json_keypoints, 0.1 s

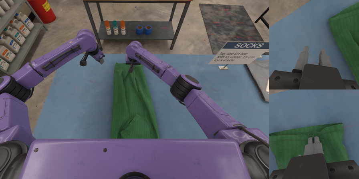R 642 15 866, 24 6 -97, 2 -100 -6, 4. L 606 217 970, 29 1 -96, -60 -78 -19, 30. Base. Head 0 63. Camera 113 1 1535, 45 0 -89, 0 -100 0
{"right": {"points": [612.5, 7.6, 981.8, 641.6, 27.1, 866.4, 642.0, 3.4, 864.9]}, "left": {"points": [570.9, 215.6, 1085.1, 591.0, 197.3, 965.6, 620.6, 236.1, 975.0]}, "base": [0.0, 0.0, 0.000], "head": [0.000, 1.100]}

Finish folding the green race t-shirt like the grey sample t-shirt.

{"right": {"points": [612.7, 6.8, 981.6, 641.8, 24.3, 866.1, 642.1, 4.3, 864.9]}, "left": {"points": [570.9, 215.1, 1085.1, 591.0, 196.8, 965.6, 620.7, 235.7, 975.0]}, "base": [0.1, 0.0, 0.000]}
